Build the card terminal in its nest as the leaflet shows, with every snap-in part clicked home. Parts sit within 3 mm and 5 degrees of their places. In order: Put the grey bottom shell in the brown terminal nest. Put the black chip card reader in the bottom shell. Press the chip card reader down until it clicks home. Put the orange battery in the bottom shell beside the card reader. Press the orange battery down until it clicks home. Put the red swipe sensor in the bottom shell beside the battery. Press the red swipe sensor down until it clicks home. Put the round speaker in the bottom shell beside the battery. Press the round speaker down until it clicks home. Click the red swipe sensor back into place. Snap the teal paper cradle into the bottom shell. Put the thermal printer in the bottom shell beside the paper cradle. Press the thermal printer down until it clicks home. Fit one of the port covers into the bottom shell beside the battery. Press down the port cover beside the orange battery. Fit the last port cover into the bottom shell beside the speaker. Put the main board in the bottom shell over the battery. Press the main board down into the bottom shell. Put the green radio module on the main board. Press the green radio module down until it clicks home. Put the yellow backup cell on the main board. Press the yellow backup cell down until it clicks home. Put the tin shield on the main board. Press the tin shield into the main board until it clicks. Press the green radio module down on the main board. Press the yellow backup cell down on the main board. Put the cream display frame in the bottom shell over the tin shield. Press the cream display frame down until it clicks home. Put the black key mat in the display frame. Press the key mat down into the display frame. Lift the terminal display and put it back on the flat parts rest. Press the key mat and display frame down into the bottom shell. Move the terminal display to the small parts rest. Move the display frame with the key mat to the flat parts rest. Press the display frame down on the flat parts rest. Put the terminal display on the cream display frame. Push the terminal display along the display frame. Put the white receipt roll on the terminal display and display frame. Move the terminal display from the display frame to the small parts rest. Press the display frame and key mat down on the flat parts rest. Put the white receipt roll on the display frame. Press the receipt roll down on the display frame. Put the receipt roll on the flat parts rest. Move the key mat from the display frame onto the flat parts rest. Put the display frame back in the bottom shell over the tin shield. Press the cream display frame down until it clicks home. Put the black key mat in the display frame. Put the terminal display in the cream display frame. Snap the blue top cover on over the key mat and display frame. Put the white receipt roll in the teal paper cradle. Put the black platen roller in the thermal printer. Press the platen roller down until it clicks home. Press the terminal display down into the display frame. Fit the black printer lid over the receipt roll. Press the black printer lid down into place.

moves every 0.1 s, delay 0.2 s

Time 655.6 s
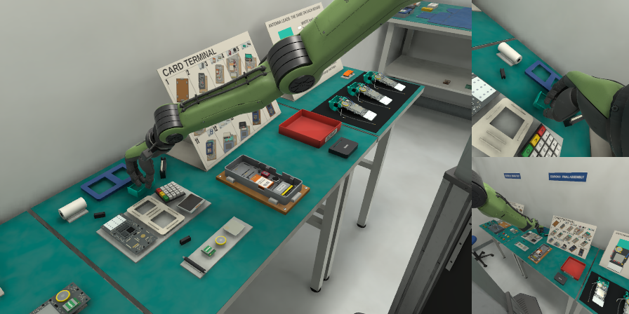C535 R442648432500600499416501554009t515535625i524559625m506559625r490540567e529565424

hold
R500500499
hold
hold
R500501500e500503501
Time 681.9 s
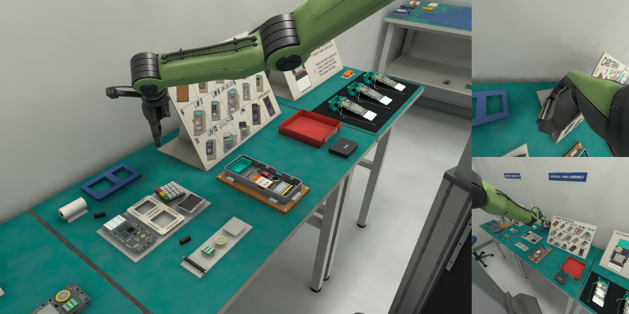C535 R447622455503600501484500599041t515508625i515583625m506545563r490543555e524557433

R495495504505483503500
R496495503505483502500
R496495502505483502500
R496495501505483501500
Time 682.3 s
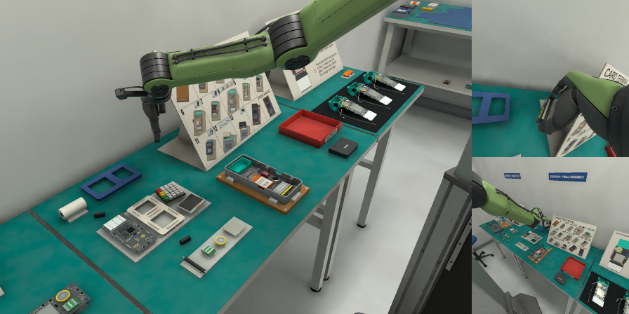C535 R445621457499600507463493593041t515508625i515583625m506545563r490543555e529559439

R497495501505483501500
R498495500506483501500
R500496499506483500500
R500496498506484500500
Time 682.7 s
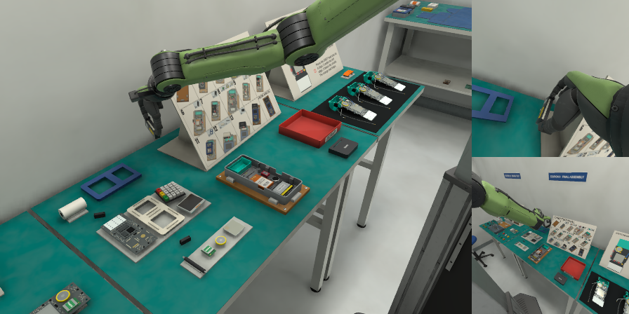C535 R444619458494599513442486580041t515508625i515583625m506545563r490543555e534559445

R501496497506484500500
R502497496506483499500
R503498496506483499500
R505499495506483499500
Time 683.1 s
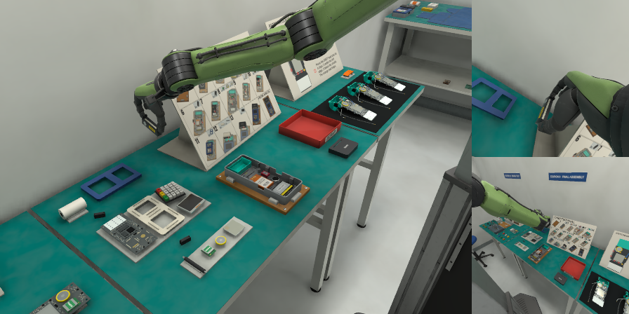C535 R445617457491597520425480563041t515508625i515583625m506545563r490543555e539558450

R507500494506483499500
R508500494505483499500
R509502493505483499500
R510504493504483499500
